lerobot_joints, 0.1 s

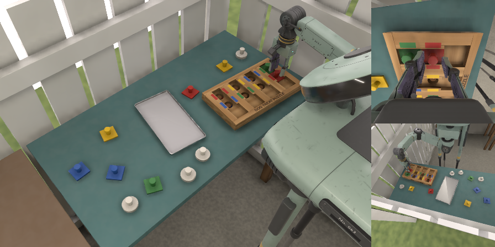R joints 98 105 -80 98 -74 98 -86, 570 -368 73, 0 -1 -100, -100 2 0, 37. Torso joints 569. Base. Camera -24 569 996, 50 -38 -78, -61 -80 0
{"j1.pos": 97.9, "j2.pos": 105.0, "j3.pos": -79.6, "j4.pos": 97.9, "j5.pos": -73.9, "j6.pos": 97.7, "j7.pos": -86.3, "grip.pos": 30, "t1.pos": 568.6, "forward.pos": 0.0, "left.pos": 0.0, "turn_left.pos": 0.0}

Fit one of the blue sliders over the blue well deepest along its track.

{"j1.pos": 97.9, "j2.pos": 106.3, "j3.pos": -78.5, "j4.pos": 99.2, "j5.pos": -72.2, "j6.pos": 98.2, "j7.pos": -82.1, "grip.pos": 31, "t1.pos": 568.6, "forward.pos": -0.1, "left.pos": 0.0, "turn_left.pos": 0.0}
